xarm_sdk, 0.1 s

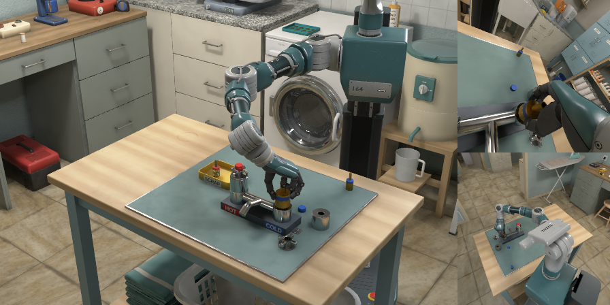R 593 -178 111, 1 2 -100, -49 87 1, 34, tips 16 23 124, 24 72 125, 6 72 125, -10 42 56, -22 41 51. Base. Camera 2014 59 1001, -85 -23 -47, -26 97 -1
arm.set_servo_cartesian([593.0, -178.2, 111.1, 179.3, 0.9, -150.7])
arm.set_gripper_position(300)
arm.move_thumb(15.7, 23.2, 123.9)
arm.move_index(24.2, 72.2, 125.0)
arm.move_middle(5.7, 71.9, 125.0)
arm.move_ring(-10.0, 42.5, 56.0)
arm.move_little(-21.8, 41.4, 50.8)
base.move(0.0, 0.0, 0.0)

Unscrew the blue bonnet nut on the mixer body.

arm.set_servo_cartesian([593.2, -177.6, 112.4, 179.6, 0.3, -120.7])
arm.set_gripper_position(167)
arm.move_thumb(13.2, 40.6, 119.0)
arm.move_index(22.8, 61.5, 122.8)
arm.move_middle(5.9, 61.2, 121.6)
arm.move_ring(-10.0, 43.3, 55.2)
arm.move_little(-21.4, 41.5, 50.8)
base.move(0.0, -0.1, 0.0)
